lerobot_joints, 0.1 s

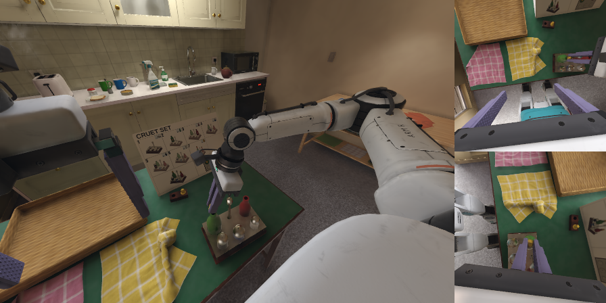R joints 100 60 -105 125 93 -65 -10, 392 -171 184, 9 28 -96, 95 -30 0, 15. L joints 117 22 -79 107 121 -102 90, 325 48 397, 0 0 -100, 0 -100 0, 128. Torso joints 382. Base. Head -35 37. Camera 141 -50 605, 65 -46 -60, -58 -81 0
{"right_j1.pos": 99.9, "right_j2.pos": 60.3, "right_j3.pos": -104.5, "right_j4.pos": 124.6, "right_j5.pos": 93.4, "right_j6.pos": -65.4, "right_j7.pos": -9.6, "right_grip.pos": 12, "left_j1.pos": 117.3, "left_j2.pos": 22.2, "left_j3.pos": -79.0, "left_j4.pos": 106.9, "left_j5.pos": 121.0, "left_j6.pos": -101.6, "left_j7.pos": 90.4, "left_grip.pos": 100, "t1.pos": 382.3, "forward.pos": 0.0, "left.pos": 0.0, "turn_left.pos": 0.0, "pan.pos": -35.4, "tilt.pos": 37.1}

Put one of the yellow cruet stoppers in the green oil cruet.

{"right_j1.pos": 98.8, "right_j2.pos": 60.5, "right_j3.pos": -105.0, "right_j4.pos": 124.5, "right_j5.pos": 92.2, "right_j6.pos": -64.6, "right_j7.pos": -9.8, "right_grip.pos": 7, "left_j1.pos": 117.3, "left_j2.pos": 22.2, "left_j3.pos": -79.0, "left_j4.pos": 106.9, "left_j5.pos": 121.0, "left_j6.pos": -101.6, "left_j7.pos": 90.4, "left_grip.pos": 100, "t1.pos": 382.3, "forward.pos": -0.1, "left.pos": -0.2, "turn_left.pos": 0.0, "pan.pos": -35.4, "tilt.pos": 37.1}
